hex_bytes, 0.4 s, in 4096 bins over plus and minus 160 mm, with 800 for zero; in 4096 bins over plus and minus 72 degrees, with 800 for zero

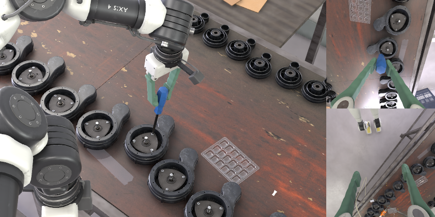R -129 836 416, 0 100 0, -12 0 99, 124. L 23 1045 920, -9 99 5, -79 -5 -62, 23. Camera 1241, 2 77 64, 100 -3 0

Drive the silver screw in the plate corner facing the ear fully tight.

8008008008008008000008047FB8047FC80684DFFF
